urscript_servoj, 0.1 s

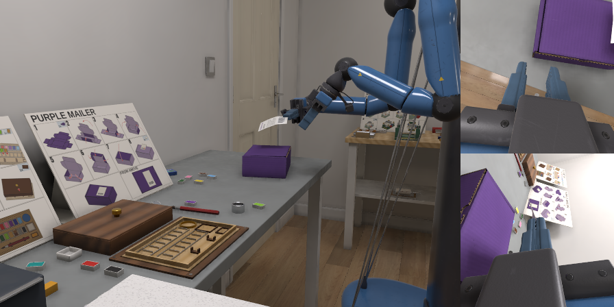R joints 4 -6 98 -101 72 8, 476 -33 199, 37 91 -16, 10 13 99, 0. L joints -23 -20 135 -13 -82 21, 406 132 191, 58 0 -82, 0 -100 0, 30. Torso joints 762. Base. Camera 336 1560 361, 22 -96 -19, -98 -22 0
servoj([0.0660, -0.1109, 1.7182, -1.7550, 1.2638, 0.1365]) # right
rq_move(255) # right
servoj([-0.4034, -0.3448, 2.3545, -0.2346, -1.4381, 0.3669]) # left
rq_move(174) # left
set_torso([0.762])
set_base([0.000, 0.000, 0.0000])

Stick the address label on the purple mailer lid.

sync()
